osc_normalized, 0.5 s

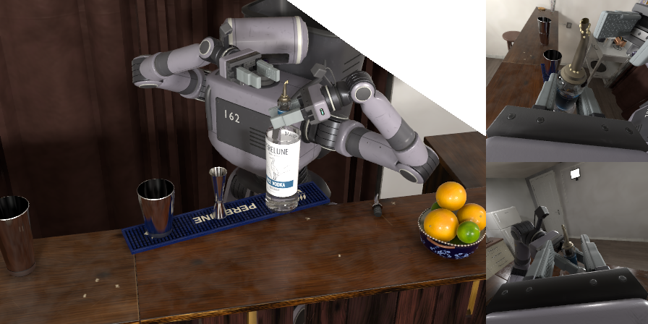R 358 238 364, 23 97 0, 97 -23 -1, 47. L 380 286 283, 63 -70 -35, -74 -67 1, 34. Camera 1550 1139 1061, -66 -54 -53, -63 78 -1

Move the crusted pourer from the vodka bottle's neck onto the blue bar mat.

[0.050, 0.273, -0.017, -0.004, 0.005, 0.001, 0.40, 0.000, 0.000, 0.000, 0.000, 0.000, 0.000, 0.50]
